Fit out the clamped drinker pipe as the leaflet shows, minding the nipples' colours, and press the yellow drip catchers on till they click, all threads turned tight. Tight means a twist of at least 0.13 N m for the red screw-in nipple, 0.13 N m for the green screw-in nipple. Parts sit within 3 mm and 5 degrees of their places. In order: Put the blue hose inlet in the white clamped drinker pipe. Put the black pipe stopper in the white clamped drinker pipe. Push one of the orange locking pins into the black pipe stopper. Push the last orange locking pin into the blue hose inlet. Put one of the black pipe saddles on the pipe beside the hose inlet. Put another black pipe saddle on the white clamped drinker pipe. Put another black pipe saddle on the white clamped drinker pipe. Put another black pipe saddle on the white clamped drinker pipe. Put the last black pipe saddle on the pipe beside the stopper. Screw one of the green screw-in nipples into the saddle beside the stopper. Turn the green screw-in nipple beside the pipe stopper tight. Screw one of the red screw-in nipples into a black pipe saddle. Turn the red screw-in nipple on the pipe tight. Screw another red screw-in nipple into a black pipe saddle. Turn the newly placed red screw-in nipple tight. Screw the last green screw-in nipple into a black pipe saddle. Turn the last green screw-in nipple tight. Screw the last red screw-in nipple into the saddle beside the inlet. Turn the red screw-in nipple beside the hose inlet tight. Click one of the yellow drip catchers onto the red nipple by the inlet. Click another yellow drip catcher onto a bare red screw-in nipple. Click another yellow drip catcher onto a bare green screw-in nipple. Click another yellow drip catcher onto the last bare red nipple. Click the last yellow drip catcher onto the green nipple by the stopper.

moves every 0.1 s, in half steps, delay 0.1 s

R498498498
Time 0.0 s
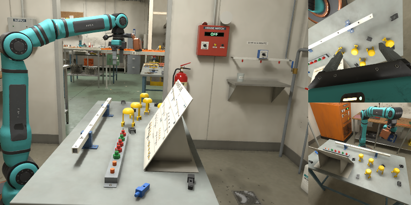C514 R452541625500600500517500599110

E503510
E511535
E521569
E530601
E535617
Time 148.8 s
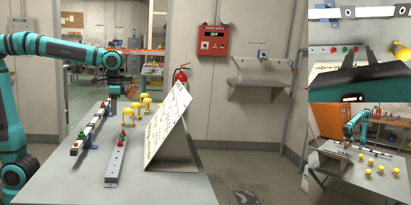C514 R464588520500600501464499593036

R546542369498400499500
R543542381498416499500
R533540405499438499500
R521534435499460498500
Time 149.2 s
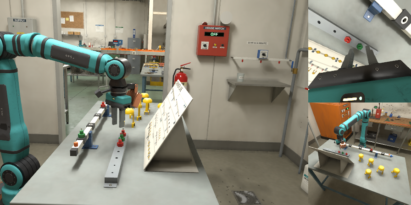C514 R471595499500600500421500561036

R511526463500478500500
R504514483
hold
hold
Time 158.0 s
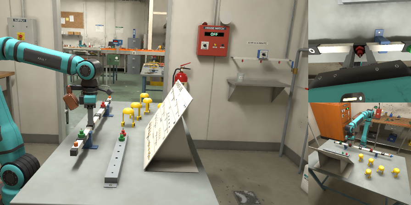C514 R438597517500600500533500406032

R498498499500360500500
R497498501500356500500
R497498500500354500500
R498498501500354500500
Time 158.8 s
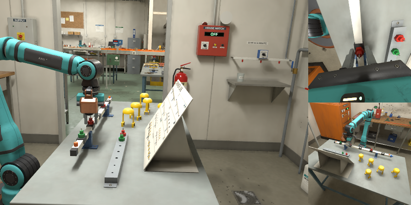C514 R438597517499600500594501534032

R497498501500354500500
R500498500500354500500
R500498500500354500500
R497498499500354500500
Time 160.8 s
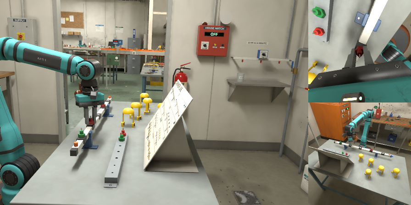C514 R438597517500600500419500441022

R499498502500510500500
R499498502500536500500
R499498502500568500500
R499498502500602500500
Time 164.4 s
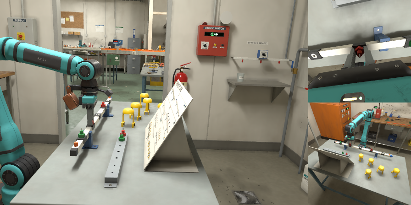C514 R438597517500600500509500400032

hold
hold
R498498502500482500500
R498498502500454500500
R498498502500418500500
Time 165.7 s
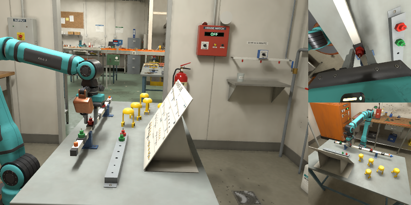C514 R438597517500600500600500509032

R498498500500354500500
R498498499500354500500
R497498501500354500500
R497498500500354500500
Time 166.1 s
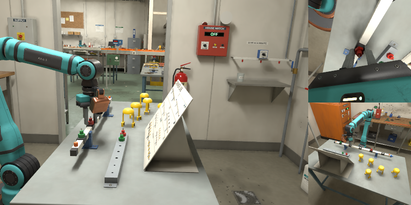C514 R438597517500600500561501579032

R497498500500354500500
R498498501502354499500
R498498500502354500500
R498498500500354500500
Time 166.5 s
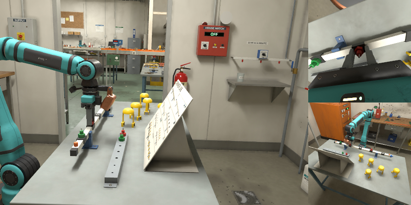C514 R438597517500600500484500599032

R498498500500354500500
R498498499500354500500
R497498501500356500500
R497498500500356500500
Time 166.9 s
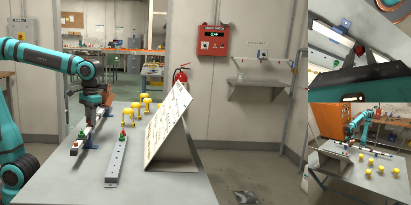C514 R438597517500600500412500548032

R498498501500354500500
R498498501500354500500
R498498500500362500500
R498498500500380500500
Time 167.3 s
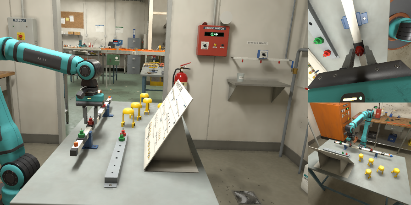C514 R438597517501600500402501479032

R498498500500410500500
R498498499500448500500
R497498501500476500468
hold
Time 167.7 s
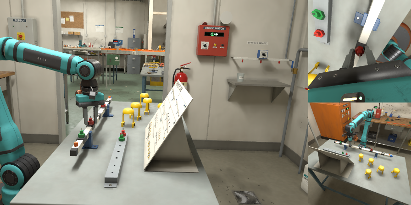C514 R438597517501600500418501443025

R499498502
hold
R499498502500516500500
R499498502500544500500
R499498502500578500500
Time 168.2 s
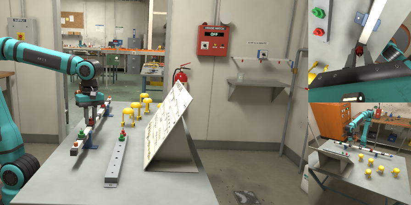C514 R438597517501600500416501445022

R499498502500610500500
R499498502500632500500
R498498501500642500500
R498498500500644500500
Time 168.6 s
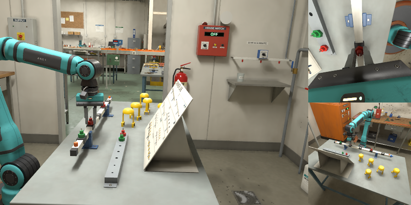C514 R438597517500600500400500502022

R498498500500646500500
R498498501500646500500
R498498501500646500500
R497498503500646500500
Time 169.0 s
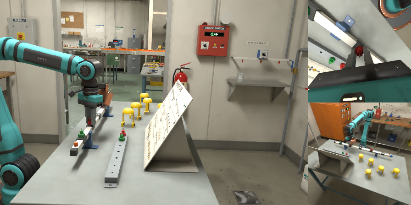C514 R438597517500600499433501574022

R496498502500646500500
R497498503500646500500
R498498501500646500500
R496498502500646500500
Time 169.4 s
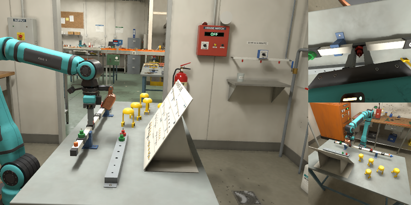C514 R438597517500600499508501600022

R496498503500646500500
R497496503500646500500
R497496502500646500500
R497496503500646500500
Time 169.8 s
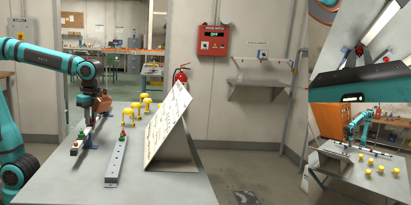C514 R438597517499600500578501562022

R498496503500646500500
R499496504500646500500
R497496504500646500500
R498496504500646500500
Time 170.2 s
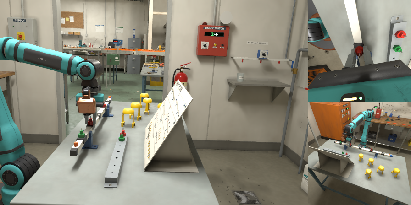C514 R438597517499600500599501486022

R499496504500646500500
R499496503500644500500
R498496504500638500500
R499496504500622500500
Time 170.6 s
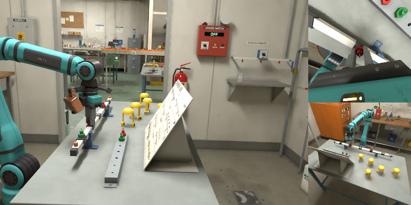C514 R438597517500600501558501418022

R500496504500594500500
R499496504500556500500
R500496502500526500500
hold
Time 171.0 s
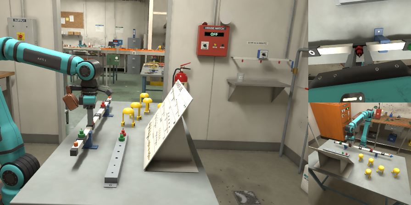C514 R438597517500600501511500401022

hold
hold
R500496502500500500510
hold
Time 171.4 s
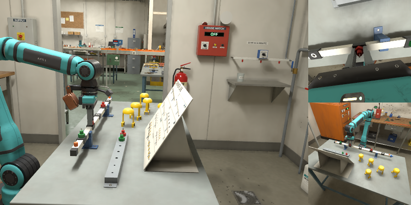C514 R438597517500600501509501400024

hold
hold
R498498502500496500500
R498498502500472500500
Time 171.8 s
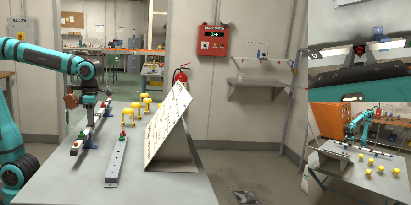C514 R438597517500600501509501400032

R498498502500442500500
R498498500500406500500
R498498500500380500500
R498498499500362500500
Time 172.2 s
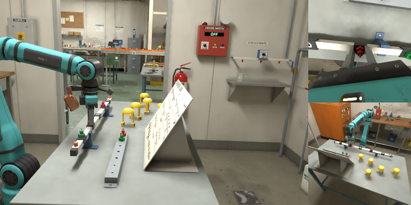C514 R438597517500600501550501413032

R497498501498354499500
R497498500498352499500
R497498500499352498500
R498498501500352500500
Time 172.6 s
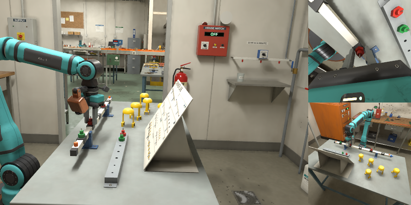C514 R438597517500600500597500477032

R498498500500352500500
R498498500500352500500
R498498500500352500500
R497498501500352500500
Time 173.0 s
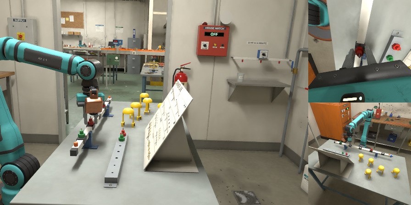C514 R438597517499600500583501556032

R497498501500352500500
R497498500501358499500
R497498499502374499500
R498498501502400499500
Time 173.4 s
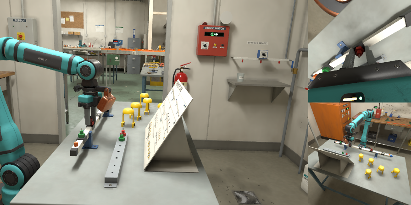C514 R438597517500600500518500598032

R498498500500438500500
R498498500500470500468
hold
hold
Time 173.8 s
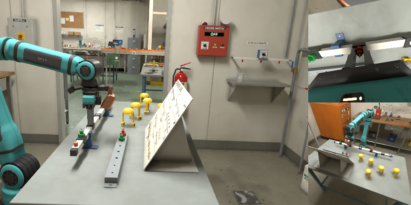C514 R438597517500600500490500600022

hold
R498498502500510500500
R498498502500534500500
R498498502500566500500
R498498502500598500500
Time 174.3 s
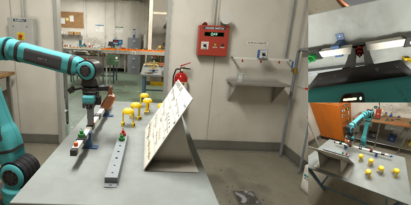C514 R438597517500600500499500600022

R498498502500620500500
R498498502500634500500
R499498503500638500500
R499498503500640500500
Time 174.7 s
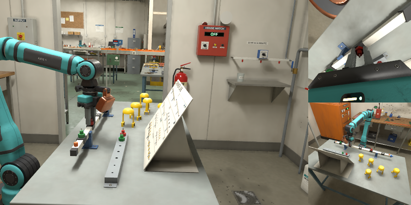C514 R438597517500600500560500580022

R497498503500640500500
R498498503500640500500
R498498504500640500500
R498498501500640500500
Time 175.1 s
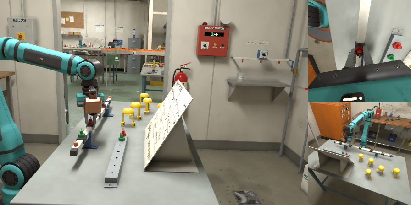C514 R438597517500600500599500516022

R498498502500640500500
R498496502500640500500
R499496503500634500500
R499496503500618500500
